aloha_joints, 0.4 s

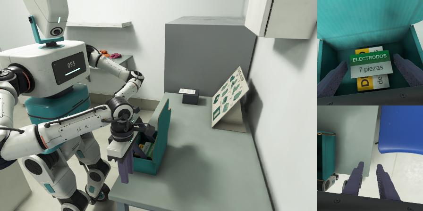R joints 76 47 -74 93 81 -97 44, 499 -263 127, 0 0 -100, 0 -100 0, 32. L joints 64 10 -89 100 29 -91 89, 494 -24 49, 57 0 -82, 0 -100 0, 114. Torso joints 377. Base. Camera 728 -693 650, -23 85 -47, 97 26 0
[1.111, 0.176, -1.553, 1.751, 0.502, -1.586, 1.560, 0.89, 1.332, 0.822, -1.283, 1.619, 1.416, -1.688, 0.768, 0.25, 0.377, 0.000, 0.000, 0.000]

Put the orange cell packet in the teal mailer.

[1.196, 0.217, -1.499, 1.818, 0.636, -1.631, 1.472, 0.89, 1.333, 0.822, -1.283, 1.620, 1.415, -1.689, 0.770, 0.25, 0.377, 0.000, 0.000, 0.000]
